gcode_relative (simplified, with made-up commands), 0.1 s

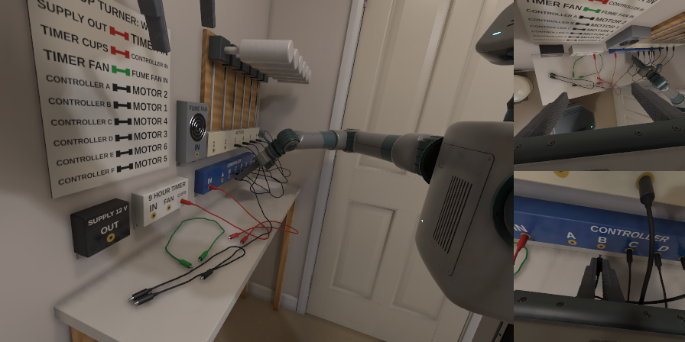R 702 -373 119, 71 0 -71, 0 -100 0, 11. L 593 162 514, 18 -49 -85, 0 -87 50, 128. Base. Camera 336 510 403, 31 -92 -25, -93 -34 10

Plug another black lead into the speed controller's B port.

T1 G91 G1 X5.3 Y0.3 Z1.8 A0.0 B0.0 C0.0 S0.0
